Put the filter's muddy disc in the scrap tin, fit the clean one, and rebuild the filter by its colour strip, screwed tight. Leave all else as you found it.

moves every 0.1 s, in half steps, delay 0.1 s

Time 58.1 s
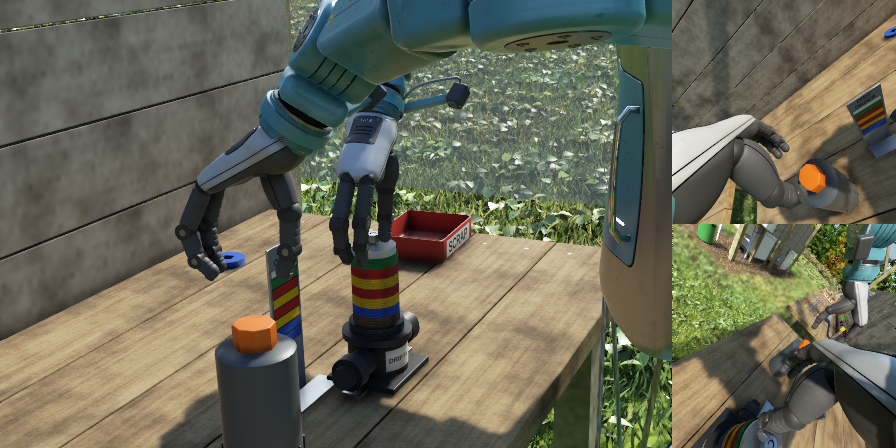C517 R510582495500600500460500409065t516509625i521588626m504589625e539532586 L480573454500600500595500470052t515487624i521420626m504420625e533506382

R505500532
R496500530t500494499
R489500523t498494500
R484500518t497495500
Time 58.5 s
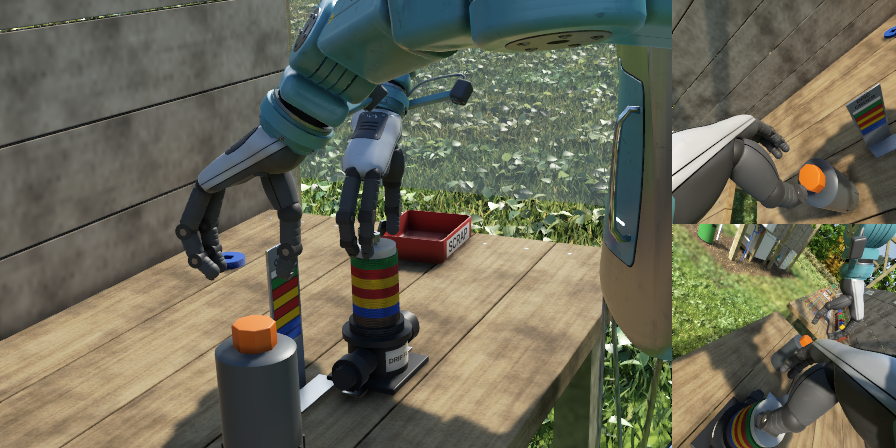C517 R511582502500600500459500409067t519506624i521588626m504589625e543532592 L480573454500600500595500470052t515487624i521420626m504420625e533506382

R479500515t496496500
R476500512
R478500503t497500500
R480498494t499502500
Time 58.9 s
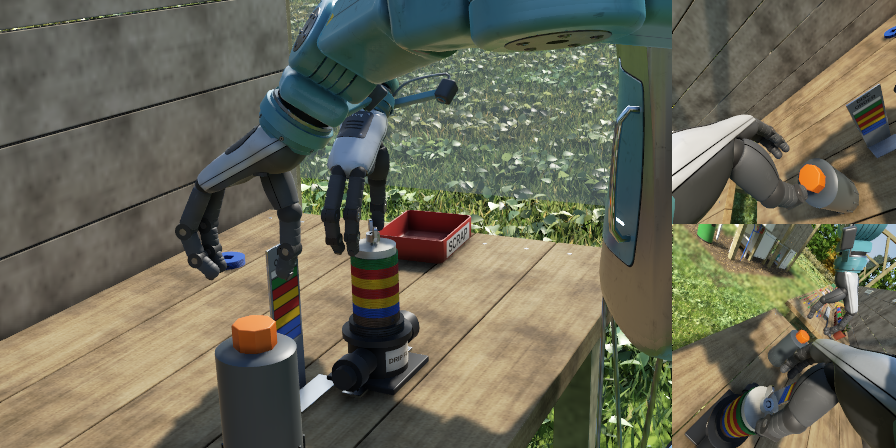C517 R506583504500600500459500409072t515502624i521588626m504589625e543531593 L480573454500600500595500470052t515487624i521420626m504420625e533506382

R484498491
R488500492t500502500
R503502503
R523500521498500500500
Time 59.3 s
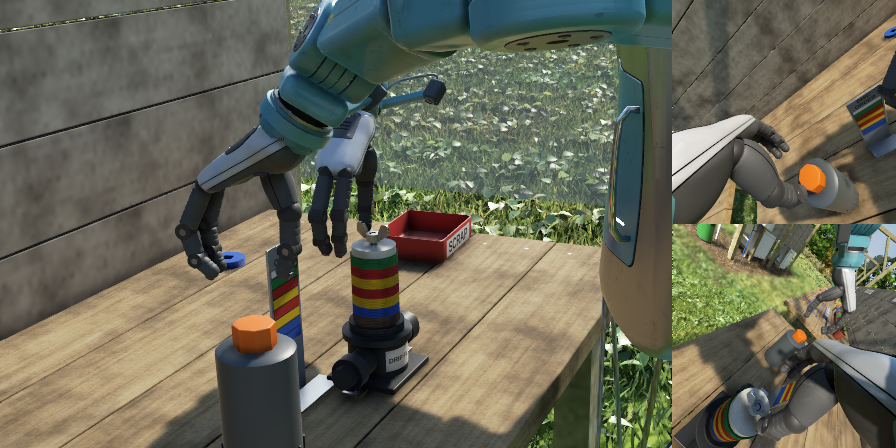C517 R504582503500600500459500409070t515504624i521588626m504589625e542531591 L480573454500600500595500470052t515487624i521420626m504420625e533506382

R536506531
R533516529498500500500e524502536
R520534518
R508552506
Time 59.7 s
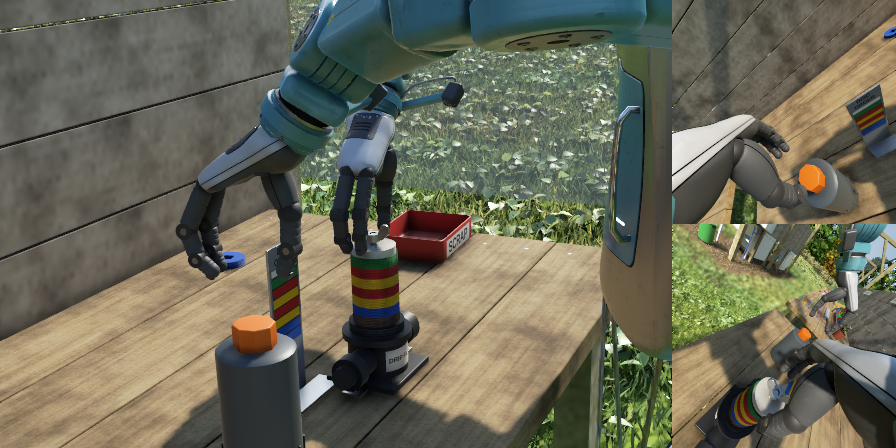C517 R510585509500600499459499409069t515504624i521588626m504589625e546532597 L480573454500600500595500470052t515487624i521420626m504420625e533506382

R502558502500500500500
R500548500
R502530500
hold
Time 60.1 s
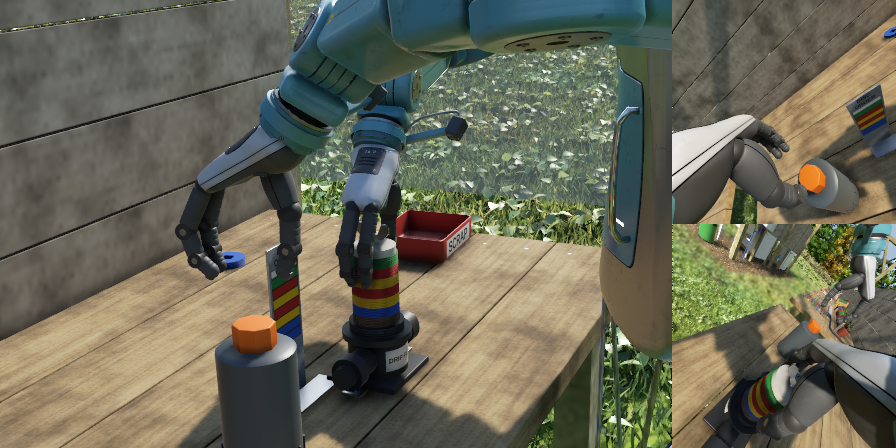C517 R510595509500600499459499409069t515504624i521588626m504589625e548537598 L480573454500600500595500470052t515487624i521420626m504420625e533506382

R500502500
Ri500502499
Rt500506500i500496499m500494500
Rt500512500i500490500m500488500
Rt500512500i500487500m500488500
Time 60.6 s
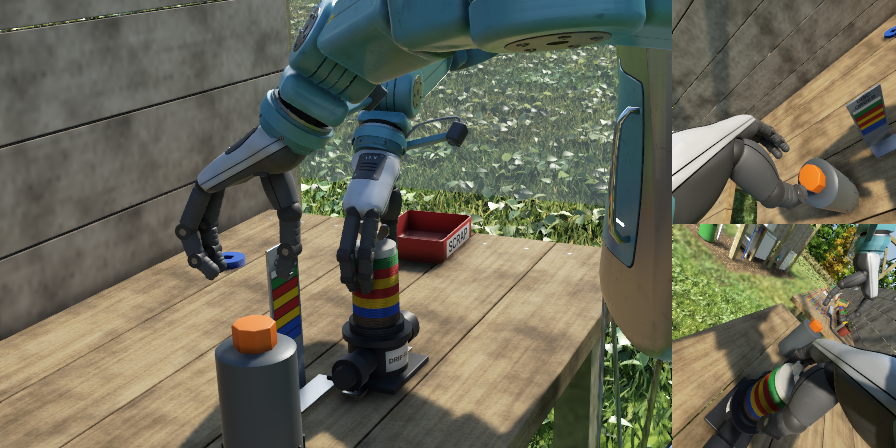C517 R510596509500600499459499409065t515507624i521587625m504586625e548538597 L480573454500600500595500470052t515487624i521420626m504420625e533506382

Rt500511500i500488500m500490500
Rt500498500i500500499m500499500
Rt501503500i500499500
Rt501507499i500496499m500499499
Rt501511499i500494500m500497499
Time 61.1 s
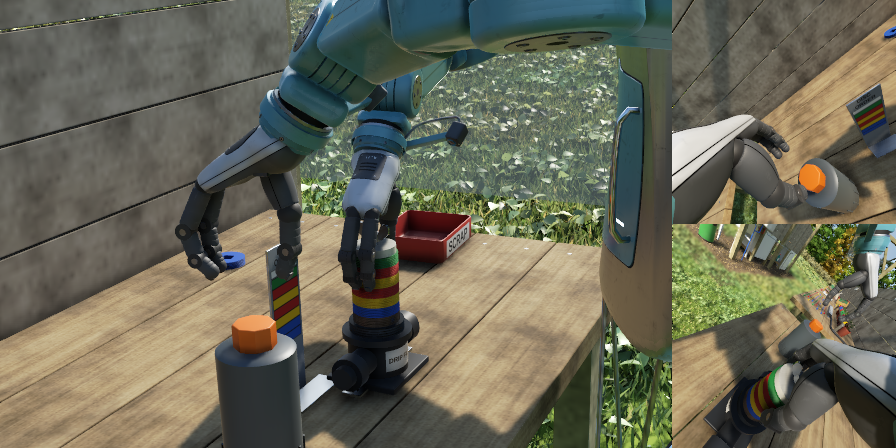C517 R510596509500600499459499409052t515513625i521580625m504579626e548538597 L480573454500600500595500470052t515487624i521420626m504420625e533506382

hold
Rt500510499i499492499m500494499
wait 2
R500478500m500495499
R500454500t501509499i500494500m500496500
R500434500
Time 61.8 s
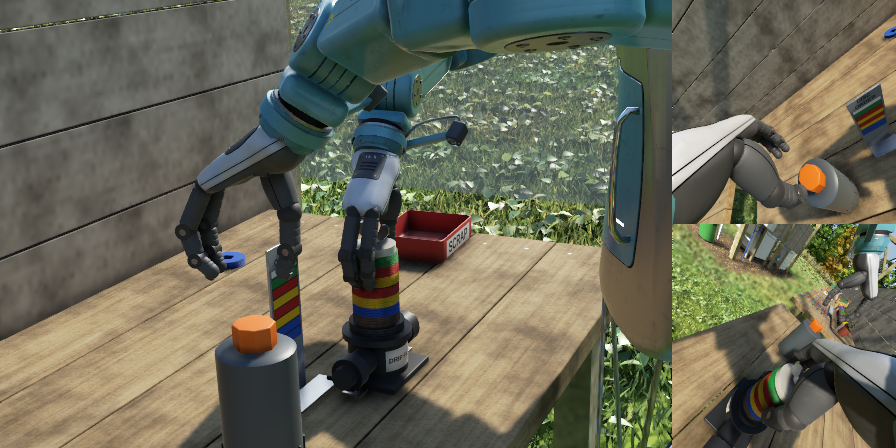C517 R510595509500600499459499409050t515514624i521579625m504578625e548538597 L480573454500600500595500470052t515487624i521420626m504420625e533506382

R500428500t500508499
R498424500e495456507
R497428503i500495499e495456505
R485446516t500508499m501497499
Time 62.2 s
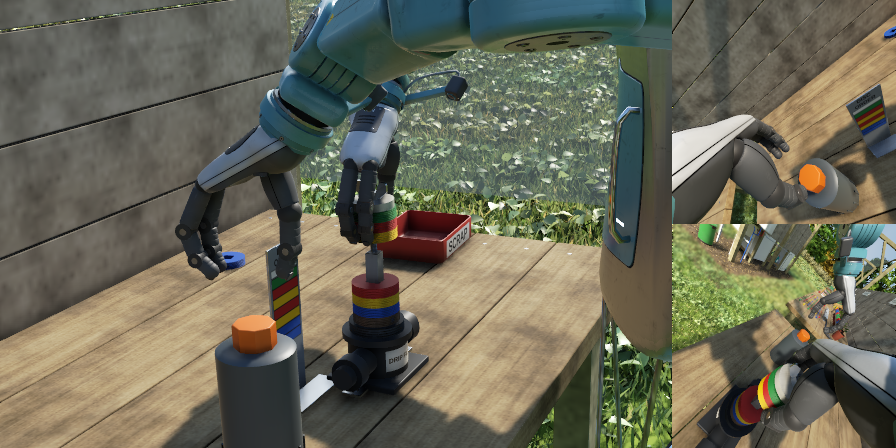C517 R510580509499600498459498409050t515513624i521579626m504578626e547530599 L480573454500600500595500470052t515487624i521420626m504420625e533506382

R470470531
R451502548
R441534556
R448566551m500497499
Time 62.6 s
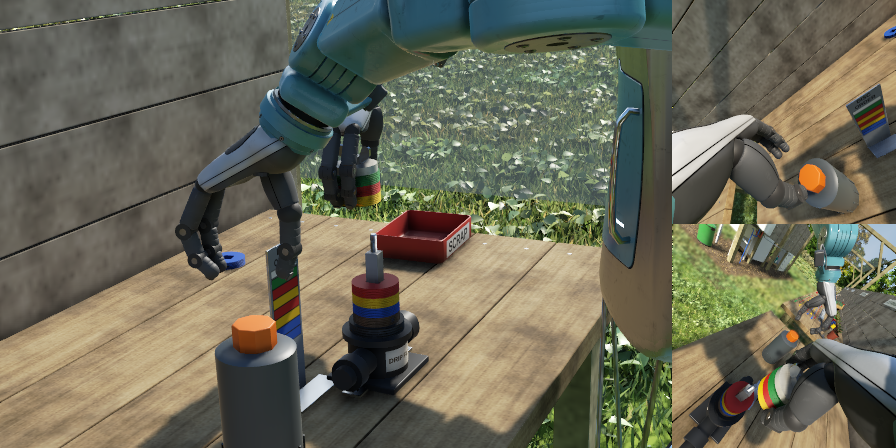C517 R504573515500600499459498409050t515513624i521579625m504578626e548526601 L480573454500600500595500470052t515487624i521420626m504420625e533507382

R460586540 L500500500
R472598529e507544494
R476604522e504544489
R480604519e503546485
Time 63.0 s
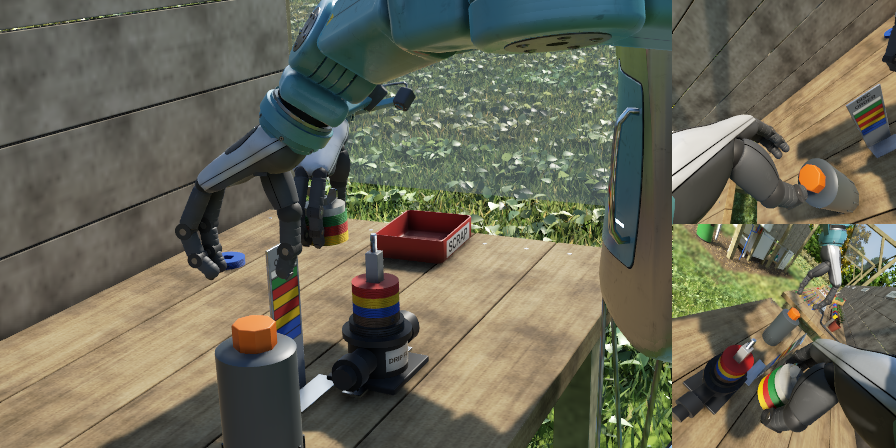C517 R495590524500600498459498409050t515513624i521579625m504578625e550535601 L480573454500600500595500470052t515487624i521420626m504420625e533506382

R480604521e504550481
R480594521e503546479
R485586516
R490566510
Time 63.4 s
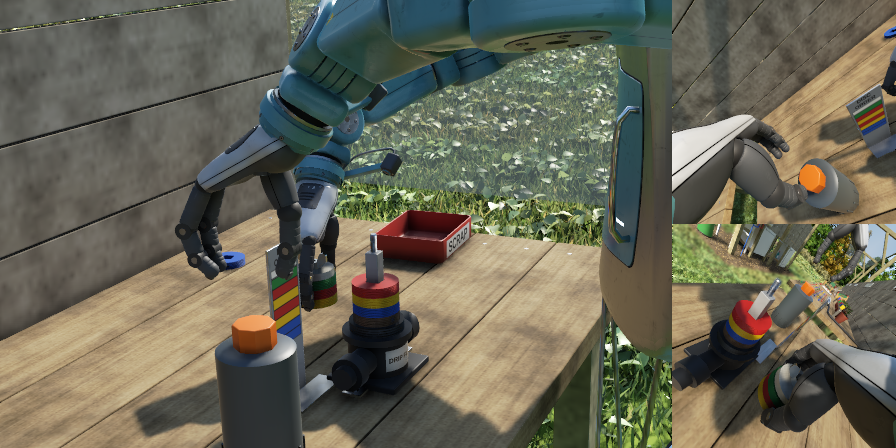C517 R491611528500600498459499409050t515513624i521579625m504578625e550545597 L480573454500600500595500470052t515487624i521420626m504420625e533506382

R493548506
R497536503
R500532500t500506500i500497500m500498500
R500518500t500502500i500499500m500499500
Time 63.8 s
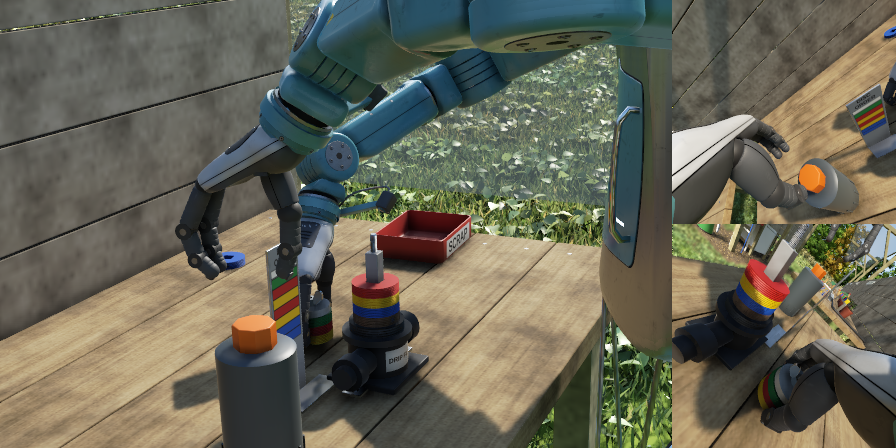C517 R489623529500600498459498409050t515513624i521579625m504578625e551551593 L480573454500600500595500470052t515487624i521420626m504420625e533506382

Rt500499500i500501500m500501500
R500502500t500499500i500501500m500501500
Rt500498500i500502500m500502500
Rt500497500i500502500m500503500
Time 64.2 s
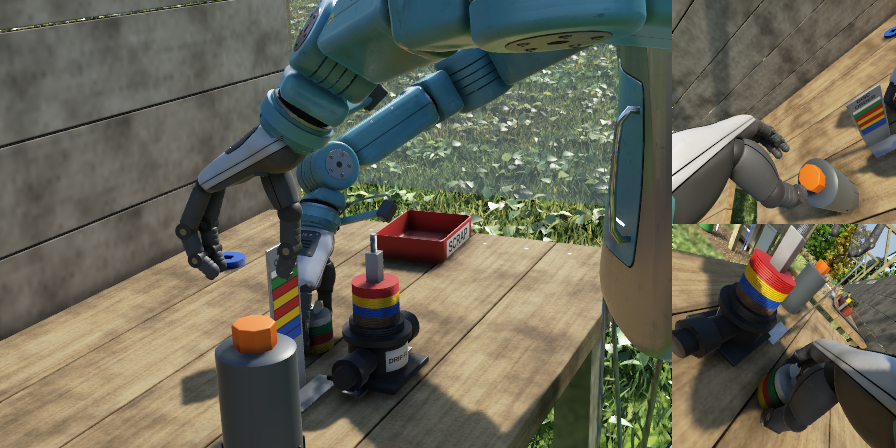C517 R489625529500600499459499409052t515512624i521580625m504579625e551552592 L480573454500600500595500470052t515487624i521420626m504420625e533506382

Rt500496500i500503500m500503500
Rt500495500
hold
Rt500496500
hold
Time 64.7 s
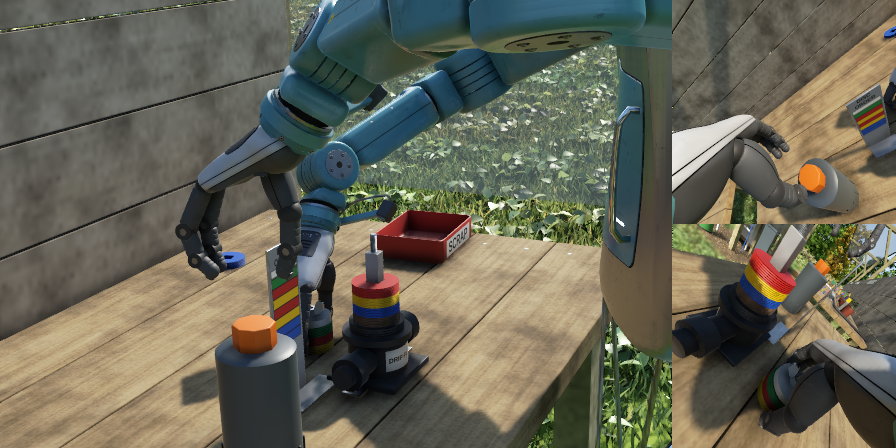C517 R489625529500600499459499409059t515509624i521583625m504582625e551552592 L480573454500600500595500470052t515487624i521420626m504420625e533506382

hold
hold
R500478500t500493500i500505500m500507500
R500450500
R500418500t500497500e496454528
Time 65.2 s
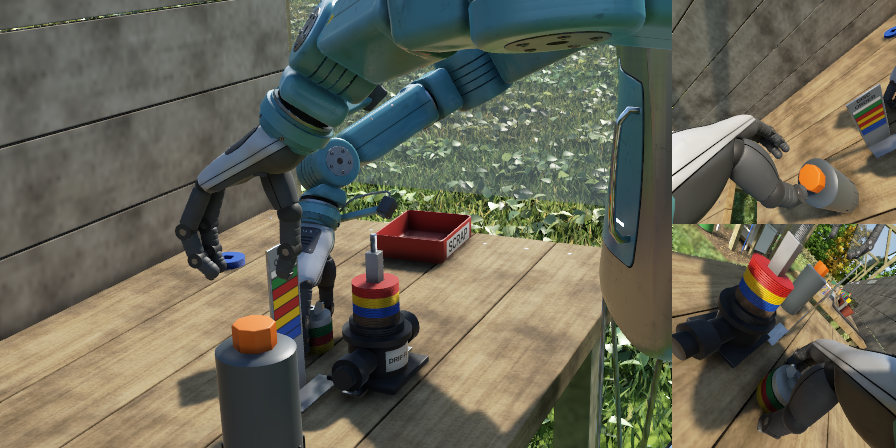C517 R489622529500600499459499409066t515504624i521586625m504585626e551552593 L480573454500600500595500470052t515487624i521420626m504420625e533506382

R504400499t500502500e494444530
R510392490497500497500e495446524
R518394480496500491500e493452516
R525396474495500489500e492454510
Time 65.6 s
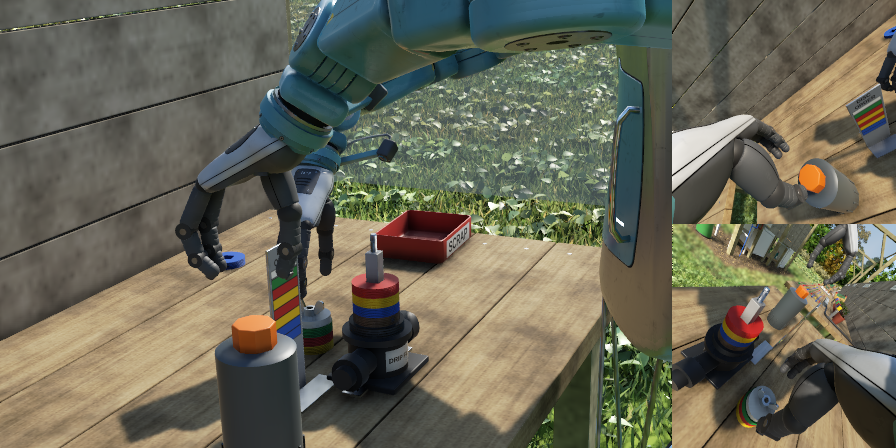C517 R491602528501600498459498409069t515504624i522588625m504589625e550542599 L480573454500600500595500470052t515487624i521420626m504420625e533506382

R528400469495500487500e491456506
R535404463493500487500e493460504
R545416455493498485500e492466500
R555442445493498485500e490476494
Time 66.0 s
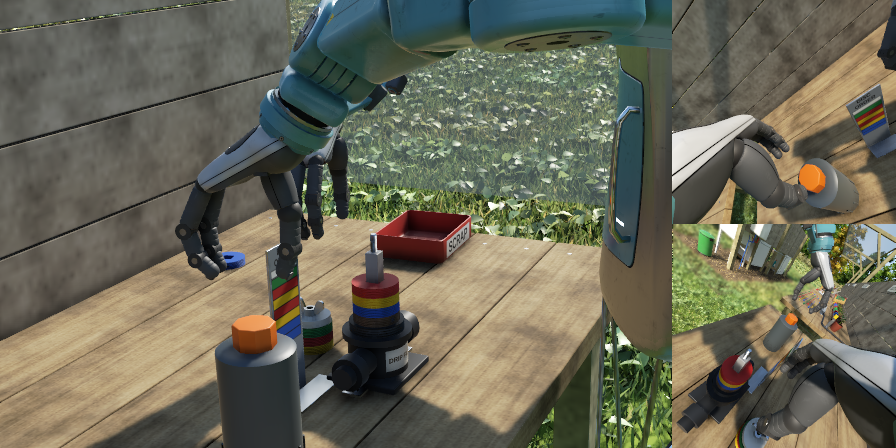C517 R498581521509599494459498409069t515504624i521588625m504589625e549532600 L480573454500600500595500470052t515487624i521420626m504420625e533506382

R560472439493500487500
R550512450496500491500
R532544468497500495500
R515578486
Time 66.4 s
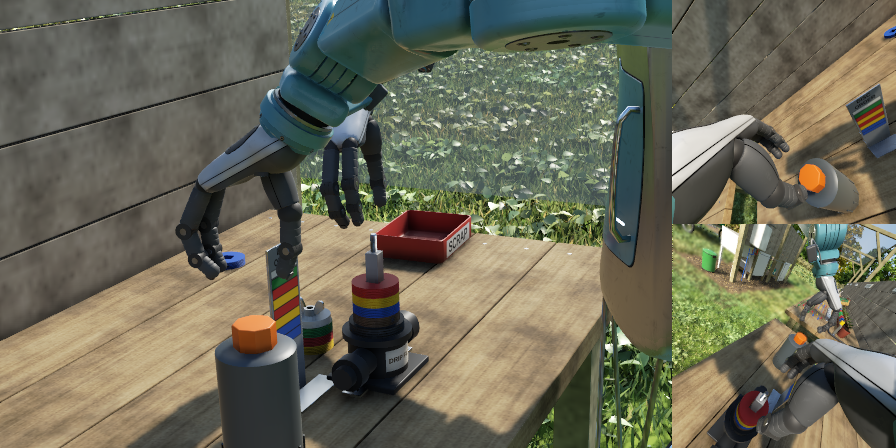C517 R509578510517598490459498409069t515504624i521588625m504589625e547530599 L480573454500600500595500470052t515487624i521420626m504420625e533506382

R505598497
R500598500
R500586500e504538489
R500564500
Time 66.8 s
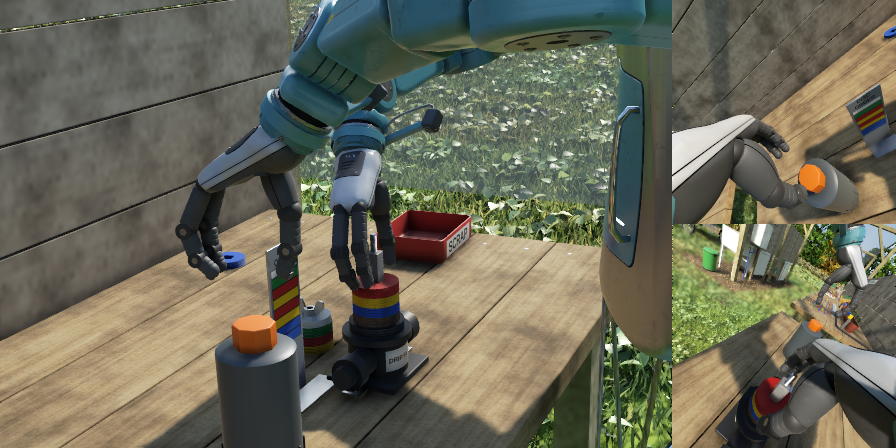C517 R510597509518598490459498409069t515504624i521588625m504589625e548540597 L480573454500600500595500470052t515487624i521420626m504420625e533506382

R500544500
R498522500
hold
hold
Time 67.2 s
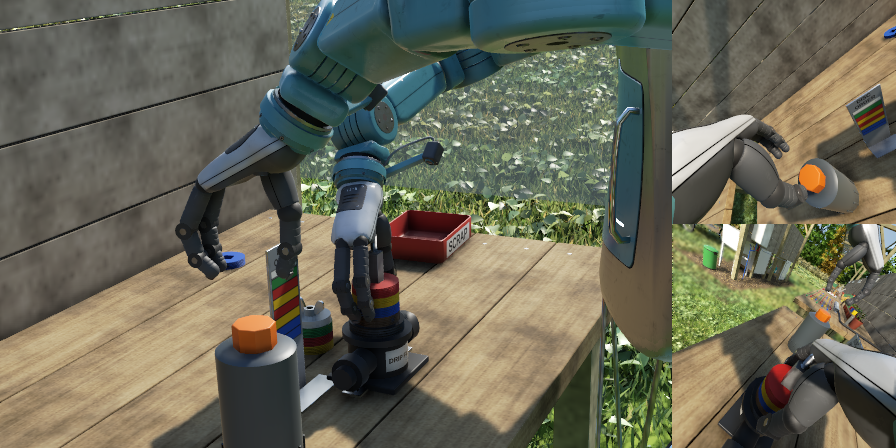C517 R510605509518598490459498409069t515504624i521588625m504589625e548544595 L480573454500600500595500470052t515487624i521420626m504420625e533506382

Rt500503500i500497500m500497500
Rt500509500i500491500m500492500
Rt500512500i500487500m500488500
Rt500512500i500488500m500488500
Rt500509500i500495500m500495500
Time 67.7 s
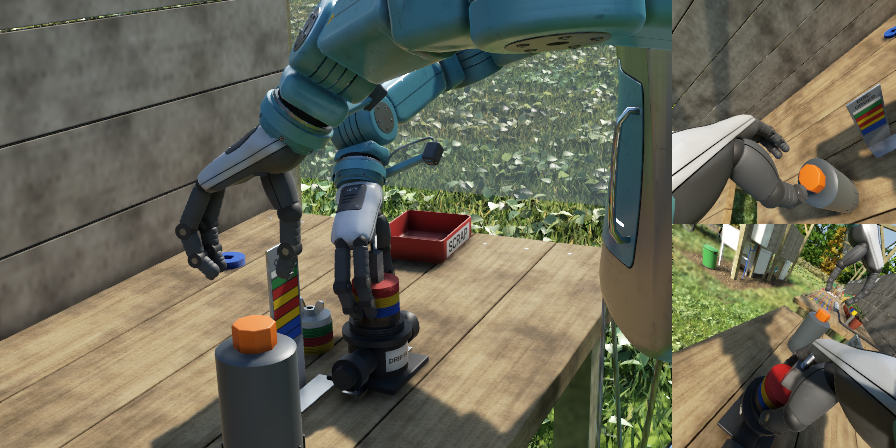C517 R510605509518598490459498409052t515513624i522579625m504580626e548544595 L480573454500600500595500470052t515487624i521420626m504420625e533506382

Rt500500499i499499500m500500499
Rt500504499i499497499m500499499
Rt501508499i499494499m500497499
Rt501510499i500492499
Rt501511499i500492499m500496499
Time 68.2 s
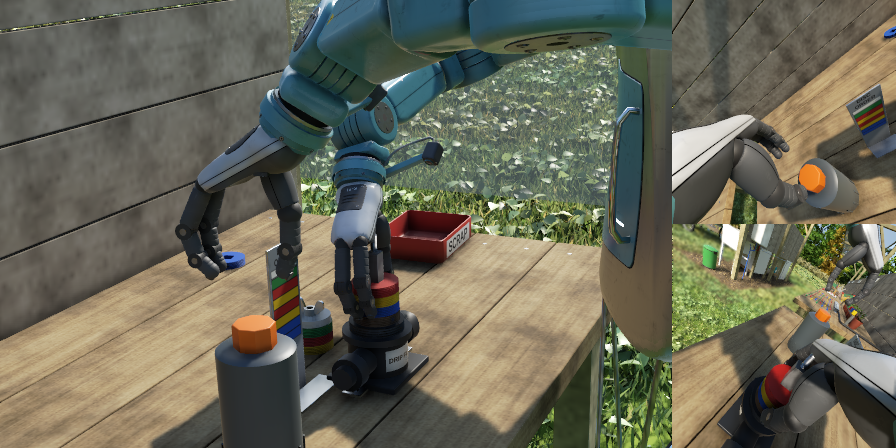C517 R510605509518598490459498409051t515513624i521579625m504579625e548544595 L480573454500600500595500470052t515487624i521420626m504420625e533506382

hold
Ri500492499
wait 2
R500478500t500509500i500493500
R500454500t500508500m500497500
R500436502t500507500i499494500
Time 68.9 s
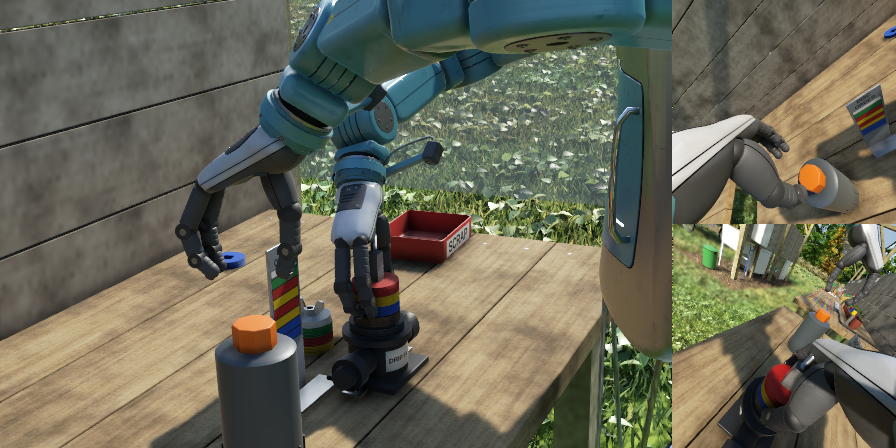C517 R510603509518598490459498409050t515513624i522578625m504578625e548544595 L480573454500600500595500470052t515487624i521420626m504420625e533506382

R500428502
R500426500t500506499i499495499
R500424500e493458506
R500424500i500495499e493456506
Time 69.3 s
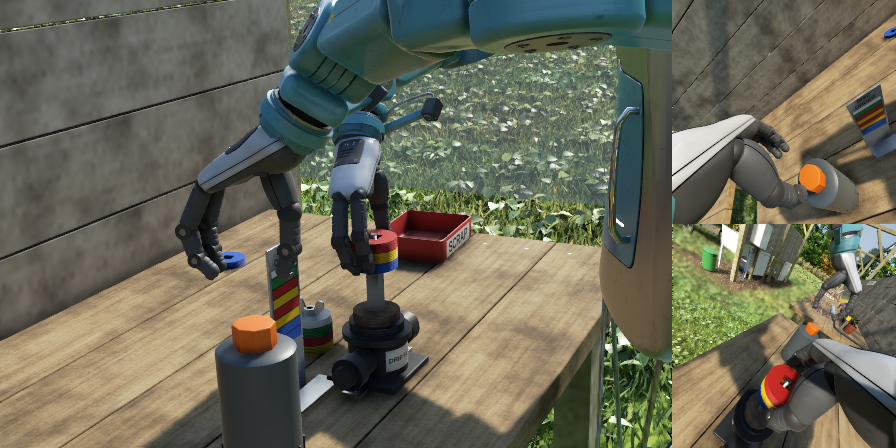C517 R510589509518598490459498409050t515513624i521579626m504579625e547537597 L480573454500600500595500470052t515487624i521420626m504420625e533506382

R500426502m500498500e495458505
R502442516
R500460535t501506500i500496500
R501484559
